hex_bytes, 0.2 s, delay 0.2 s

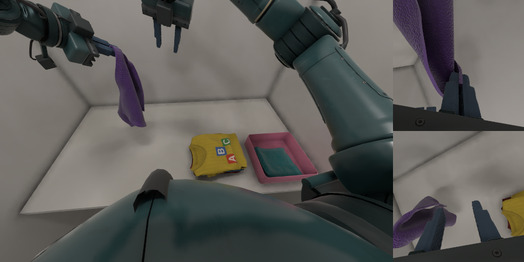R -87 134 451, -22 92 32, 96 25 -7, 40. L -245 146 434, 40 55 73, -43 -59 68, 3. Base. Head -14 50. Camera 1335, 0 77 64, 100 0 0

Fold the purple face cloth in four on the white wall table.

7678867CA8978876E7A2B83A80274C80086E877FFF800800800800800
